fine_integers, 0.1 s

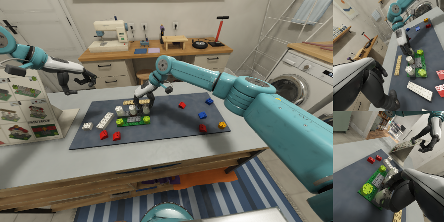R 562 47 932, 0 1 -100, 3 100 1, 24, tips 15 26 124, 24 65 125, 6 66 125. L 563 270 1048, -1 0 -100, -67 75 1, 27, tips 16 -16 108, 16 -74 108, 6 -43 74. Base. Head -7 47. Camera 165 -9 1316, 68 -8 -73, -12 -99 0
56240,4675,93191,532,31367,175,2426,1513,2632,12374,2437,6535,12492,600,6580,12496,56320,27039,104808,11188,-29270,-78,2733,1631,-1614,10787,1641,-7364,10761,628,-4330,7412,0,0,0,-1198,8217

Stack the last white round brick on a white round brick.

56314,4665,93061,537,31374,205,2542,1519,2573,12370,2449,6610,12472,600,6680,12496,59208,22459,104608,14463,-27879,0,1488,1685,-2531,10613,1741,-6864,10761,631,-4329,7400,-4,0,0,-1173,8219
